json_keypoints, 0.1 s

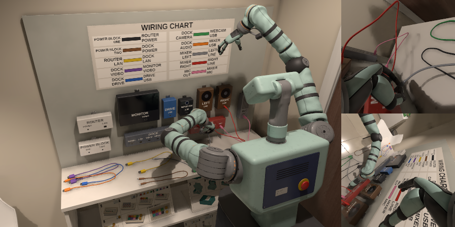R 535 -82 606, 44 -29 -85, 27 94 -19, 81, tips 13 -10 103, 18 89 104, 3 90 105. L 606 -39 89, 36 0 -93, 1 100 0, 0, tips 15 -30 90, 16 -46 91, 6 -38 52. Base. Camera -504 613 921, 82 -31 -48, -35 -94 1
{"right": {"points": [481.5, -46.8, 707.5, 520.9, -129.5, 615.1, 548.2, -34.5, 596.5], "thumb": [12.6, -10.4, 103.3], "index": [17.8, 89.0, 104.3], "middle": [3.4, 89.6, 105.3]}, "left": {"points": [562.8, -38.6, 200.8, 606.5, -29.0, 89.0, 606.4, -49.0, 89.0], "thumb": [14.5, -29.8, 90.4], "index": [15.7, -46.3, 91.2], "middle": [5.7, -38.3, 51.9]}, "base": [0.0, 0.0, 0.000]}

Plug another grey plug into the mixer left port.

{"right": {"points": [481.5, -46.8, 707.4, 520.9, -129.5, 615.0, 548.2, -34.5, 596.4], "thumb": [12.6, -10.3, 103.3]}, "left": {"points": [568.0, -38.6, 196.8, 611.7, -29.0, 85.0, 611.6, -49.0, 85.1], "thumb": [15.8, -36.4, 87.8], "index": [17.7, -38.1, 86.0], "middle": [5.6, -38.4, 51.8]}, "base": [0.0, -0.1, 0.000]}
